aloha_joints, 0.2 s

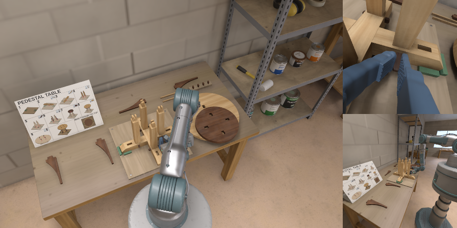R joints 37 77 117 149 69 -9, 521 -219 782, 84 -3 -55, -3 -100 0, 9. Torso joints 314. Base. Camera -342 190 2247, 55 -29 -79, -44 -90 2
[0.644, 1.347, 2.043, 2.601, 1.205, -0.152, 0.10, 0.314, 0.000, 0.000, 0.000]

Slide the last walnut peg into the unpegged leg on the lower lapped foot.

[0.648, 1.352, 2.040, 2.594, 1.213, -0.150, 0.17, 0.314, 0.000, 0.000, 0.000]
